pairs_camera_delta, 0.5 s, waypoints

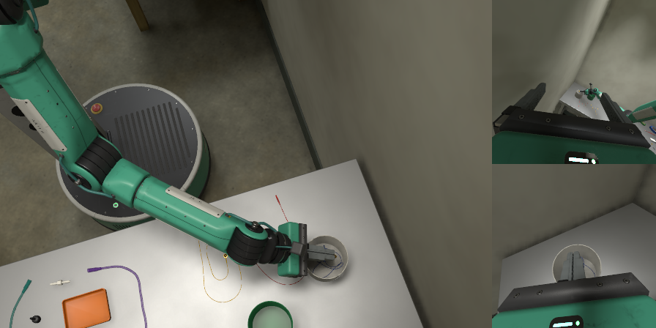R 184 204 1145, 87 19 45, -3 94 -34, 1. L -59 -665 1023, 54 81 -25, -83 46 -31, 110. Camera 1246, -10 -35 -93

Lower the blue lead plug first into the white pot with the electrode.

R: position x=+1 y=+4 z=+9 rotation rx=-0.1 ry=+0.0 rz=+0.1 grip=-1 | L: position x=+0 y=+0 z=+0 rotation rx=-0.1 ry=+0.1 rz=+0.0
